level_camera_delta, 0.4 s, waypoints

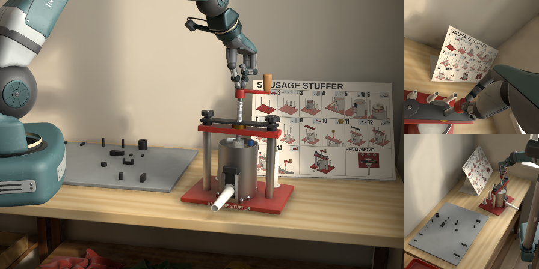R 99 232 1415, 1 100 1, 75 -1 66, 0, tips 15 38 124, 16 56 125, 6 44 75. Base. Camera 1391, 0 25 97, 100 -1 0

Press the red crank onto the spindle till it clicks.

R499491499499500500501t499500500i500500501m500500500 B500500500
